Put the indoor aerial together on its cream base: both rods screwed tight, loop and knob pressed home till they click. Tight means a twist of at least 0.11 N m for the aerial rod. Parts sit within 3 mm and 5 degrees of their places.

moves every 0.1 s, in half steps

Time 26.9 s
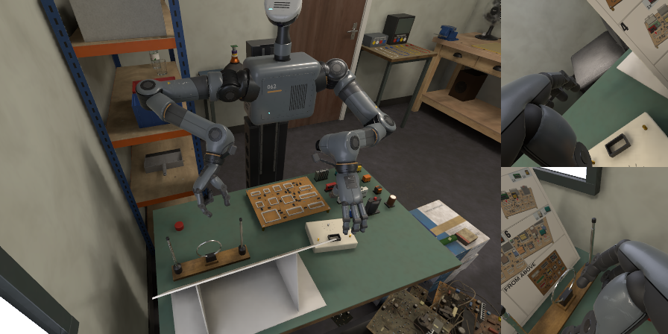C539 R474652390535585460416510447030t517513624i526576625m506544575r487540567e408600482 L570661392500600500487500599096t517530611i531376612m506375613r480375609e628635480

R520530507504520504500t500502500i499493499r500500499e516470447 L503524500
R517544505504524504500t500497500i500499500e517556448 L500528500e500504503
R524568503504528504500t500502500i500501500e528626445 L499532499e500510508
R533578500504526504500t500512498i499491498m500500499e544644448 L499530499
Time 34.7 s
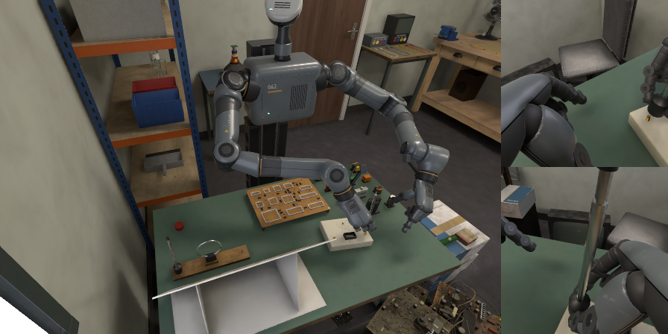C539 R595674391545588517521508403009t516528623i525562625m506545564r486543556e480633432 L625673400452588501491493599072t517513622i529394624m506455580r487460569e651629513

Lt500499500i500501500m500501495r500500497
R503506494503498503500 Lt500494502i500506502r500500499
R506512487507496507500 L500502500t500488502i499511501
R507516490 L500504500t500486502i499514501
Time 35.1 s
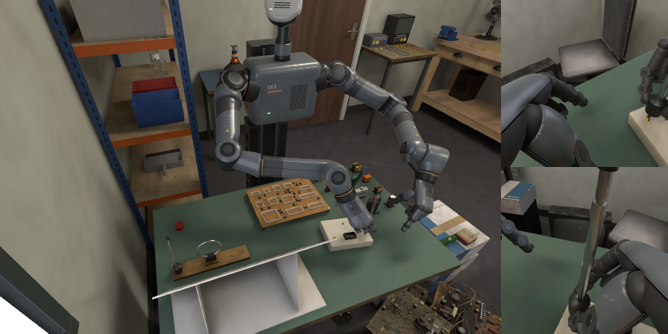C539 R595675390543588518522509403009t516528623i525562625m506545564r486543556e482632432 L625673400452588501491493599066t517510623i529398625m506456575r487460567e651629513

R503518497503500503500 L500506500t500489500i499510500
R500516500 L499504501t499491499i499509499
R500510500 L499502501t499491499i499510499
R499510501 L499504501t500488500i499511500
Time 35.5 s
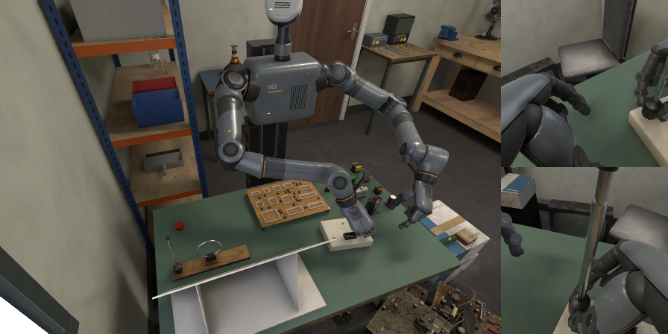C539 R596679389541589521522512403009t516528623i525562625m506545564r486543556e483633432 L625674400452588501491493599040t517493623i527416625m506456575r487460567e651630513

R500512500 L500504500t500488500i499512500
R500512500 L500504500t500490500i499512500
R500512500 L500504500t500493500i500505500
R499510501 Lt500498500i500502500
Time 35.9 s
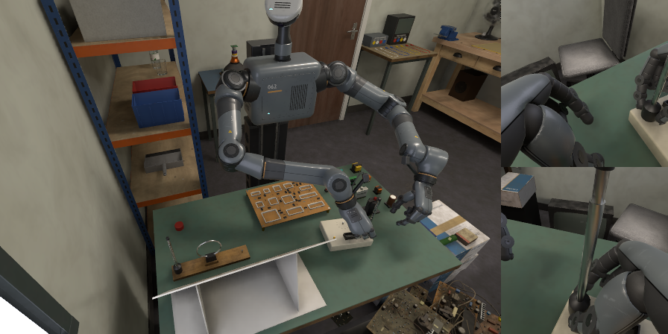C539 R596682389542589521522512403009t516528623i525562625m506545564r486543556e484634433 L625675400452588501491493599021t517480624i526429625m506456575r487460567e651630513

Lt500498499i499506499m500500499r500500499
Lt500499500i500502500m500500499r500499500
Lt500498500i500502500r500499500
Rt504518495i499484494 Lt500501500i500499500m500500501r500500501
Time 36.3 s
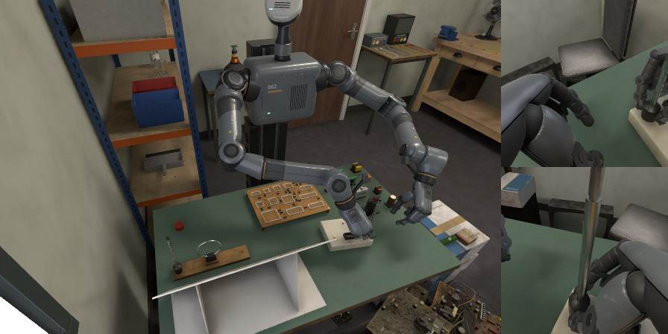C539 R596682389542589521522512403009t516528623i525562625m506545564r486543556e484634433 L625675400452588501491493599017t517478623i525432625m506456575r487459567e651630513

R500502500t502508498i499492498 Lt500498500i500502500r500501500
R500500500t500499500i500501500 Lt500490498i499509498m500500498r500500498
R500498500t500499500e498492496 Lt500500501i500499500m500500499r500500499
R499498499t500499500i500501500 Lt500501501m500500501
R484490494t500498500i500501500 Lt500503501m500500501r500500501
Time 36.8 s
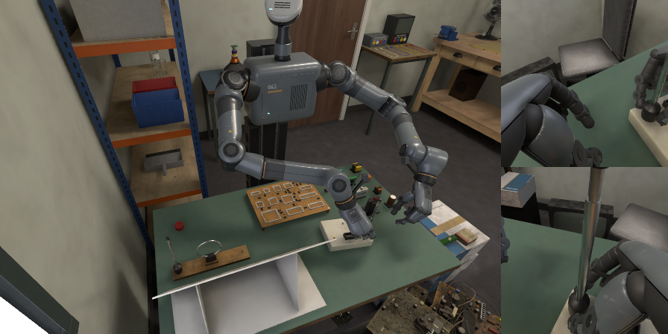C539 R596682389541589521522512403012t516526624i525564625m506545564r486543556e483633432 L625675400452588501491493599015t517476624i525433624m506456574r487460566e651630513

R462480485t500497500i500503500
R447482493499500501500
R441490509497500503500i500503500m500499505r500499504
R442498526497502503500m500500506r500498506 L487504488
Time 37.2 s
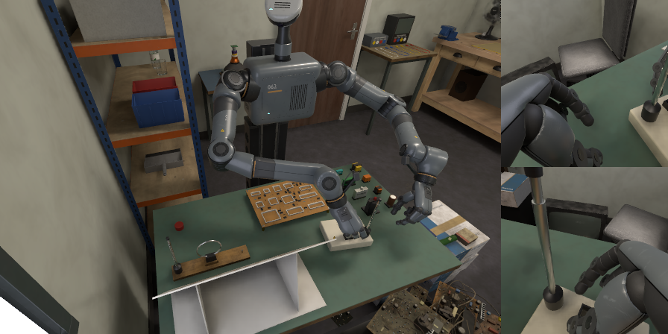C539 R586679388541589520522511403016t516524624i525567625m506545565r487542557e474632432 L625675400452588501491493599016t517476624i525432625m506456575r487459566e651630514

R445504534496502504500t501500500m500500506r500498507 L473510470
R447510535496502504500i500501500m500500506r500499505e448502512 L458516454
R451514534497502506500r500500504e454500512 L449518446
R466520523499502504500m500499503e471504511 L445520447500500500500
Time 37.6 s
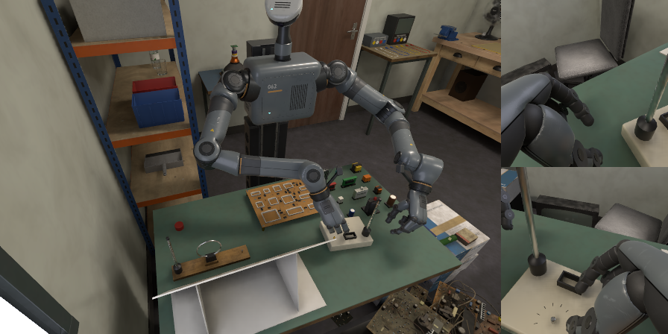C539 R575680395539591517520509402016t517524624i525568625m506544572r487540564e462633435 L618677393452588502491493599016t517476624i525432625m506456575r487459566e646633504

R486524509 L444520452
R499528501m500500501r500500501 L452520467
R501528501 L457518485
R499526504 L472512499
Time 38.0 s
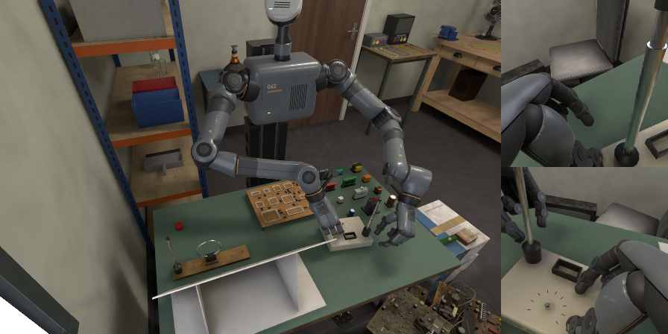C539 R572684396539591515519508402015t517524624i525566624m506544575r487540567e461635437 L605682384452588502491493599016t517476624i525432625m506456575r487459566e640637496

R500526506i500503501
hold
Ri500503501
L501502496
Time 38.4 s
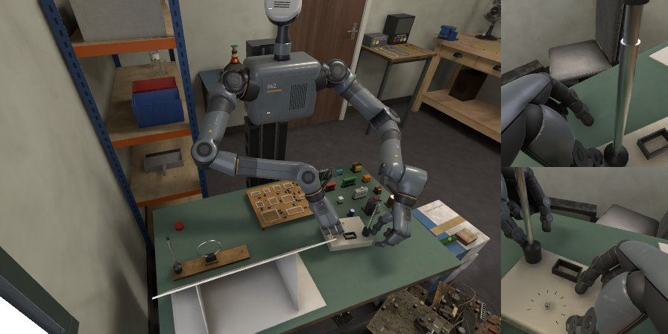C539 R573684396539591514520507402015t517524624i525567624m506544575r487540567e461635437 L604683384452588501491493599016t517476624i525432625m506456575r487459566e640637497

Ri500504502
Ri500505502
Rt499501500 L503504494
R497526503i500506502
hold
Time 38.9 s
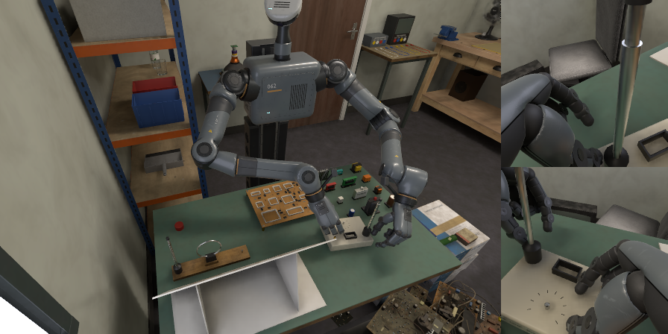C539 R573684397539591514520507402014t517524624i525566625m506544575r487540567e461635437 L604683384452588501491493599016t517476624i525432625m506456575r487459566e640637496

Ri501507502
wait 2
Ri501507501
Ri501508501
hold
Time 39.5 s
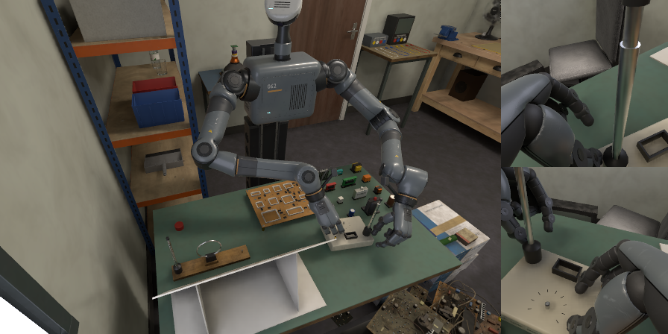C539 R573684397539591514520507402015t516525624i525568625m506544575r487540567e461636437 L604683384452588501491494599016t517476624i525432625m506456575r487459566e640637496

hold
Rt500499500
hold
hold
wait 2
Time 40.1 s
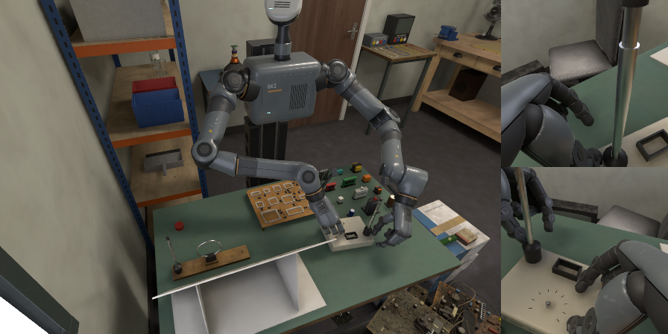C539 R573684397539591514520506402016t516524624i526569625m506544575r487540567e461636437 L604683384452588501491493599016t516476624i525432625m506456575r487459566e640637496

hold
hold
Lt501500499
hold
hold
Lt501500500
hold
Lt501500501
hold
Ri500505501
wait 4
Lt500501500
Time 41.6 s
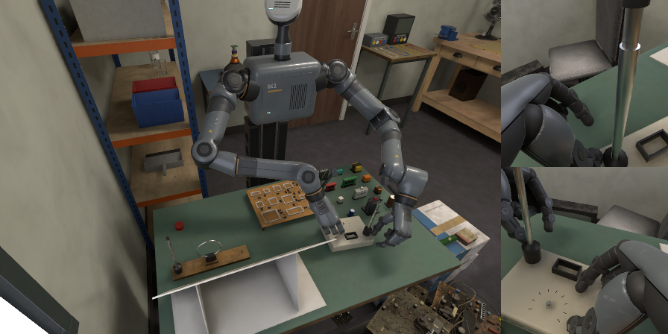C539 R573684397539591514520506402016t516524623i526569625m506544575r487540567e460636437 L604683384452588501491494599015t517476624i525432625m506456575r487459566e640637496

hold
Ri500504501
hold
hold
Ri500504502
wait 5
Ri500506500
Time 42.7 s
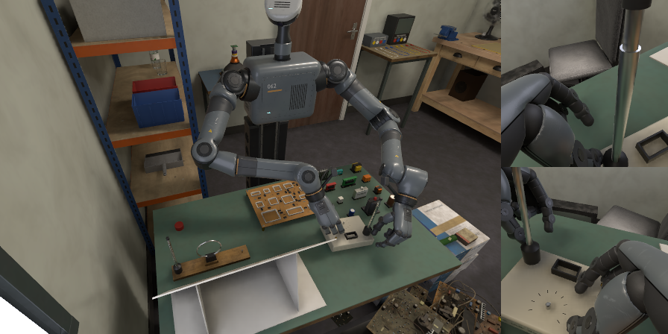C539 R573684397540591514520506402016t516524623i525568626m506544575r487540567e460635437 L604683384452588501491493599016t517476624i525432625m506456575r487459566e640637496

hold
hold
hold
R494530500503502506500 L505502542
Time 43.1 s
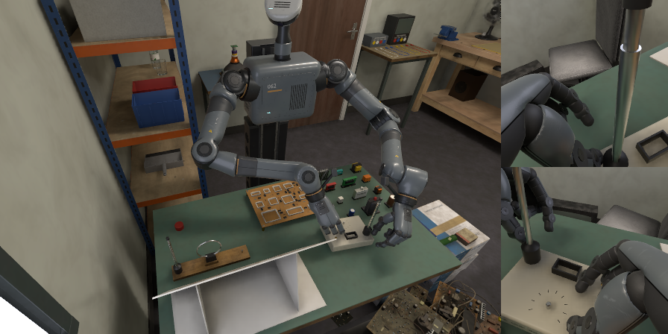C539 R573684397539591514520507402016t516524623i526569624m506544575r487540567e461636437 L604683384452588501491493599016t517476624i525432625m506456575r487459566e640637496

R494534500502502504500t500501500i500503501 L505502578
Rt501506499i500497500m500500499r500500499 L479502559
Rt501511498i499492498m500500497r500500497 L451502515
Rt501513497i499487497 L444506508i500501500
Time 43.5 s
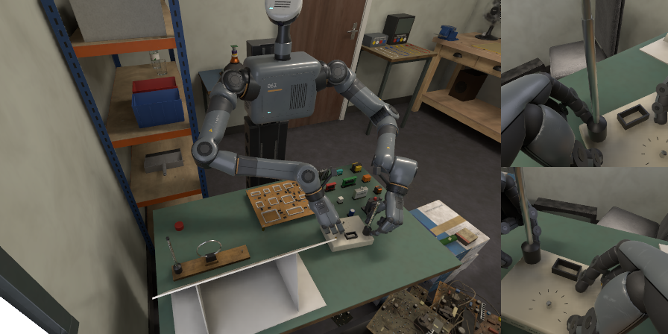C539 R573684397539591513520505402016t517524623i526569625m506544573r487540565e460636437 L601682395452588500490494599019t517476624i526426625m506456575r487459566e643639506

R496534499i499488497m500500497r500500497 L451506518i500506500
Rm500500497r500500497 L475502480i500505500
R500532500t499511498i500496499m500500497r500500497 L491504432i500502500
Rt498495502i501510503m500500504r500500504 L515502438
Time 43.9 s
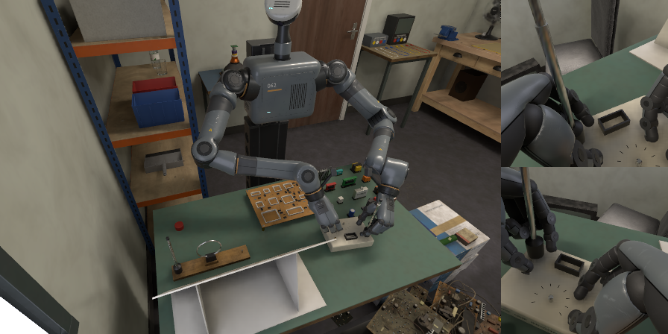C539 R572684398538591515520507402005t518530622i525558622m506544569r487540561e460636437 L595682392452588501490494599015t517477624i525432625m506457573r487459566e640641502

Rt498493502 L539504468i500499500m500499502
Rt497493502i501509503 L555504475
Rt495495501i501511503m500500502 L557502473500500500500t497496499
Rt495494501i501513503 L542502511t497489499e519486520
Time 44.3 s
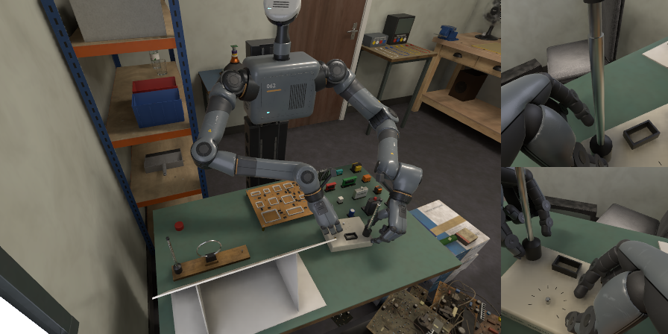C539 R572684397539591514519507402009t520527623i525561623m506544575r487540566e460636437 L603682387452588502491493599024t517484624i525431625m506456575r487459566e640638498

Rt494493501i501514503 L514504553t499489499
R500532500i501515503 L478506548t500497500
Rt494494501i501517503 L451502518
Ri501517503 L441504511t501502500
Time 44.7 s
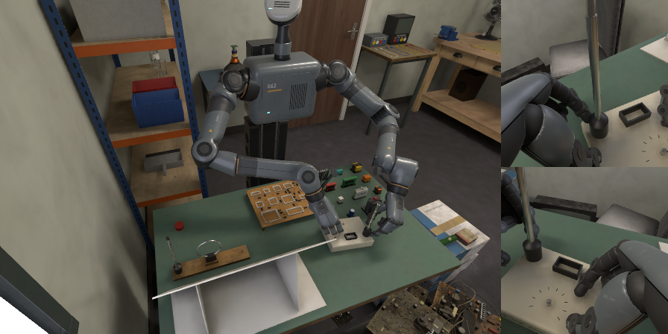C539 R572684397539591514519507402011t518526623i525563624m506544575r487540566e461636437 L603682395453588501490494599017t516475624i526426626m506456575r487459566e644638506

Rt495493501i501516502 L446506518i499510499
R496534502i502516502 L473506479i499512498
Ri502517502 L495504434i499509498
Rt496491501 L517504440
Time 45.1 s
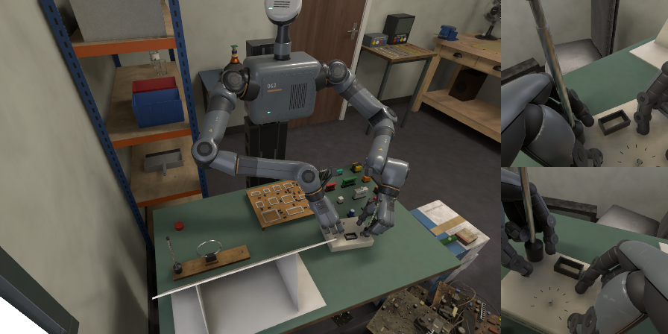C539 R573684397539591514520506402012t517527623i525568624m506544575r487540566e461636437 L595682392452588501490493599014t517476623i525434624m506457574r487459566e641640502

L539504468i500499500
Rt496490501i501515502 L555504475i500497501
L555502472t497496499i500496501
Rt496489501i502515502 L539502508t497490499
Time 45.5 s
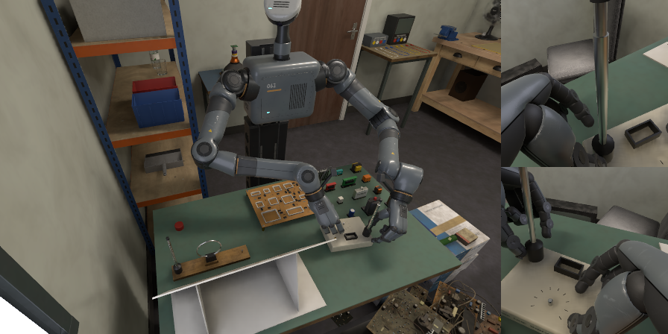C539 R573684397539591514520506402013t517527623i525568625m506544575r487540566e461636437 L603682387452588502491493599021t517482624i525432625m506456575r487459566e641638498

L510504555t499491499i500499500
Rt496489501 L475504548t500498500
R496534502502502504500t496489501i502517502 L451502515
Ri502517502 L442504510
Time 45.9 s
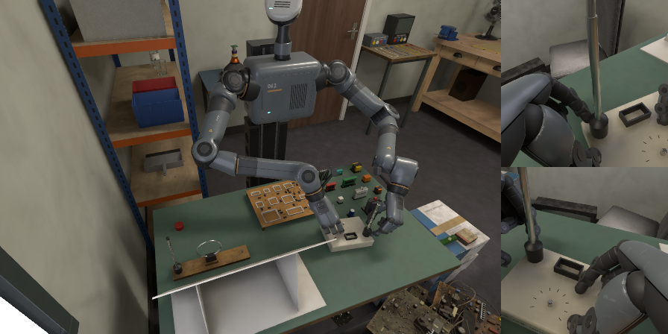C539 R573684397539591513520506402014t516525623i525567625m506544575r487540566e460636437 L602682395452588500490494599019t516475623i526423626m506456575r487459566e644639506

L446506518t501501500i499509499
Ri502518502 L471506482i499512499
L494504432i499508499
Rt497489501 L517504440
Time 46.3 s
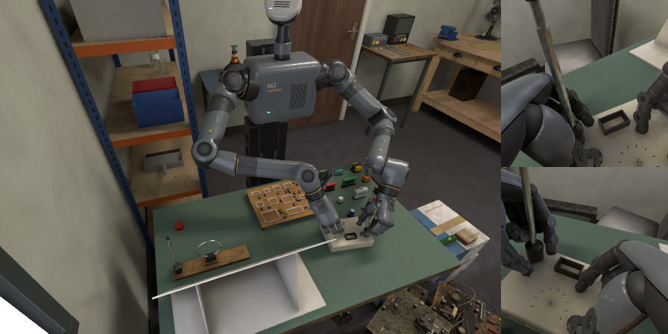C539 R573684397539591513520505402015t516525623i526569625m506544575r487540566e460636437 L595682392452588501490493599014t517476623i525434625m506457574r487459566e640640502

L541504470i500499500e508482485
Rt497489501 L554504476i500497500
L555502472
L537502507t497490499
